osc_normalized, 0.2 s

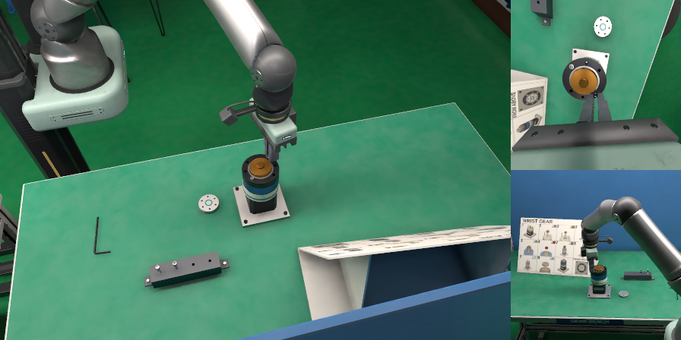R 444 -414 145, 1 1 -100, -23 97 0, 7. Camera 291 -962 827, 13 60 -79, 97 -23 -2

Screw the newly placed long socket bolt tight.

[0.005, 0.000, 0.000, 0.002, 0.010, -0.016, 0.69]
